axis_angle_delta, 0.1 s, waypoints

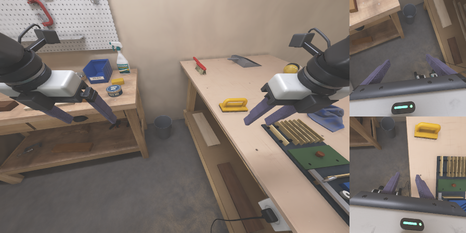R 404 -263 1113, 31 0 -95, 0 -100 0, 56. L 407 261 1119, 31 0 -95, 0 -100 0, 128. Base. Head 0 44. Camera 152 0 1375, 72 0 -69, 0 -100 0

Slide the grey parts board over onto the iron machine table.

right position: -0.1 -0.1 0.0
left position: -0.1 0.1 0.0; rotation: -0.44 0.32 0.84 0.5
base: -8.4 0.1 -1.9
head: 0.9 -0.2
